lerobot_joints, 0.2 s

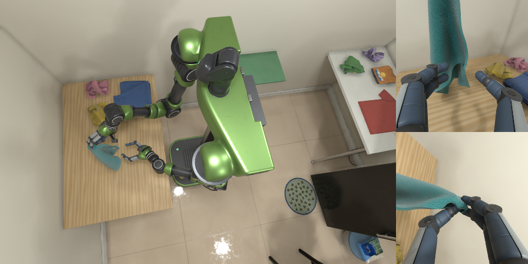R joints -17 10 123 6 -105 -9, 600 -23 451, 81 45 -38, 33 19 93, 0, tips 0 -8 145, 12 6 147, -12 4 146. L joints -24 -21 103 80 -35 6, 476 -12 262, 93 -32 -19, -34 -93 -11, 49, tips 0 34 145, 12 -33 146, -12 -33 147. Torso joints 818. Base. Camera 210 297 1524, -14 -27 -95, -98 19 9
{"right_j1.pos": -17.0, "right_j2.pos": 9.7, "right_j3.pos": 123.1, "right_j4.pos": 5.6, "right_j5.pos": -105.5, "right_j6.pos": -9.5, "right_grip.pos": 0, "right_thumb_x.pos": 0.0, "right_thumb_y.pos": -7.9, "right_thumb_z.pos": 144.7, "right_index_x.pos": 11.5, "right_index_y.pos": 6.4, "right_index_z.pos": 147.1, "right_middle_x.pos": -11.5, "right_middle_y.pos": 4.3, "right_middle_z.pos": 146.1, "left_j1.pos": -24.5, "left_j2.pos": -21.3, "left_j3.pos": 103.3, "left_j4.pos": 80.0, "left_j5.pos": -35.0, "left_j6.pos": 5.8, "left_grip.pos": 39, "left_thumb_x.pos": 0.0, "left_thumb_y.pos": 33.9, "left_thumb_z.pos": 145.4, "left_index_x.pos": 11.5, "left_index_y.pos": -32.6, "left_index_z.pos": 146.4, "left_middle_x.pos": -11.5, "left_middle_y.pos": -32.6, "left_middle_z.pos": 146.8, "t1.pos": 817.8, "forward.pos": 0.0, "left.pos": 0.0, "turn_left.pos": 0.0}

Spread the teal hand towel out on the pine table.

{"right_j1.pos": -17.0, "right_j2.pos": 9.7, "right_j3.pos": 123.2, "right_j4.pos": 5.6, "right_j5.pos": -105.4, "right_j6.pos": -9.5, "right_grip.pos": 0, "right_thumb_x.pos": 0.0, "right_thumb_y.pos": 22.8, "right_thumb_z.pos": 124.4, "right_index_x.pos": 11.5, "right_index_y.pos": -20.2, "right_index_z.pos": 132.1, "right_middle_x.pos": -11.5, "right_middle_y.pos": -19.2, "right_middle_z.pos": 131.9, "left_j1.pos": -27.0, "left_j2.pos": -21.1, "left_j3.pos": 103.0, "left_j4.pos": 82.9, "left_j5.pos": -31.7, "left_j6.pos": 7.1, "left_grip.pos": 39, "left_thumb_x.pos": 0.0, "left_thumb_y.pos": 34.0, "left_thumb_z.pos": 145.4, "left_index_x.pos": 11.5, "left_index_y.pos": -32.7, "left_index_z.pos": 146.3, "left_middle_x.pos": -11.5, "left_middle_y.pos": -32.7, "left_middle_z.pos": 146.7, "t1.pos": 817.8, "forward.pos": 0.0, "left.pos": 0.0, "turn_left.pos": 0.0}
